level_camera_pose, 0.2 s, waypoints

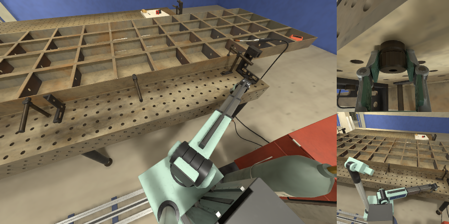R 655 800 832, 16 85 50, -95 0 31, 39. Base. Camera 823, 0 81 58, 100 0 0
R664700458516585550405500531039 B500500500

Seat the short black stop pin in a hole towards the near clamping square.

R664700458516585550405500531074
